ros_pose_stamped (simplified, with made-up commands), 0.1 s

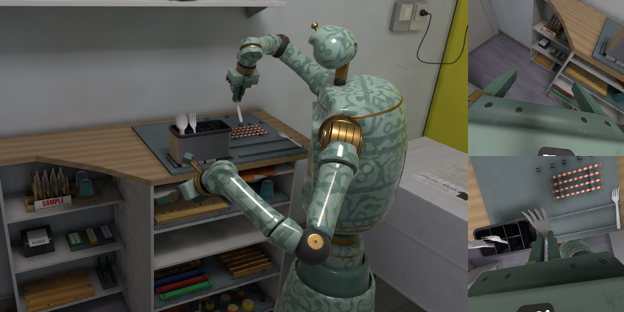R 438 -204 242, 20 -26 -94, -80 -60 0, 8. L 535 299 92, 71 -41 -57, -49 -87 1, 110. Base. Camera 228 1472 782, 11 -90 -42, -99 -15 7
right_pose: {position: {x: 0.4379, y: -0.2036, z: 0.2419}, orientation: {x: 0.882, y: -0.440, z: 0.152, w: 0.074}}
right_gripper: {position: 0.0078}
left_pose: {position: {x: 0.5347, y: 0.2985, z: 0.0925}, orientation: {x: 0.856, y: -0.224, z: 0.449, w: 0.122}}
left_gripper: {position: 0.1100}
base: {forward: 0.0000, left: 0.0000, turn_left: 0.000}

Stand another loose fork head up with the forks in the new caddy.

right_pose: {position: {x: 0.4746, y: -0.1681, z: 0.2517}, orientation: {x: 0.867, y: -0.432, z: 0.221, w: 0.108}}
right_gripper: {position: 0.0058}
left_pose: {position: {x: 0.5345, y: 0.2984, z: 0.0925}, orientation: {x: 0.856, y: -0.224, z: 0.449, w: 0.122}}
